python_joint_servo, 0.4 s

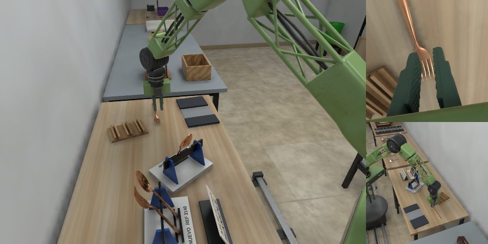R joints 2 48 88 1 45 33, 956 -32 36, -1 1 -100, -59 -81 0, 18. Torso joints 565. Base. Camera 247 581 582, 56 -62 -55, -74 -67 -1
arm.servo_j([0.038, 0.837, 1.528, 0.011, 0.789, 0.584])
arm.gripper.move(0.018)
torso.move(0.565)
base.move(0.000, 0.000, 0.000)

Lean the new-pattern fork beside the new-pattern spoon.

arm.servo_j([0.037, 0.849, 1.498, 0.003, 0.799, 0.591])
